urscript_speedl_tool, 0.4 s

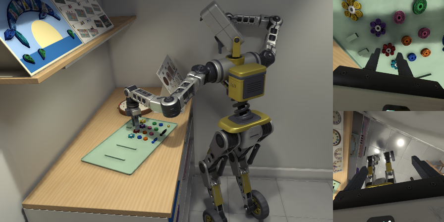R 372 521 1932, 0 100 0, 90 0 43, 110. L -228 780 1435, 0 100 0, 41 0 -91, 41. Base. Camera 823, -3 44 90, 100 7 0

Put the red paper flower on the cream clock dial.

speedl(in_tool([0.000, 0.000, 0.000, 0.00, 0.00, 0.00]), a=5) # right
rq_move(0) # right
speedl(in_tool([0.000, 0.000, 0.052, 0.00, 0.00, 0.00]), a=5) # left
rq_move(160) # left
set_base([0.000, 0.000, 0.000])
